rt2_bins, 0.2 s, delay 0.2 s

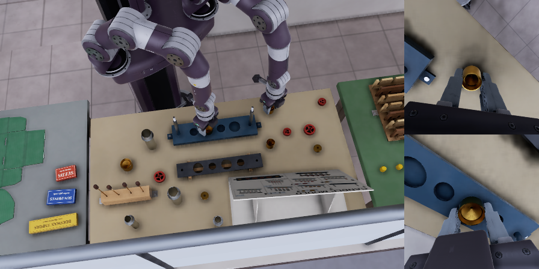R 347 -12 840, 0 0 -100, 26 -97 0, 44. L 430 249 828, -1 0 -100, -1 100 0, 32. Base. Camera 870 -333 2162, -35 20 -91, 59 80 -5

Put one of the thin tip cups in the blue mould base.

0 128 128 128 128 128 128 95 128 128 128 128 128 128 196 128 128 128
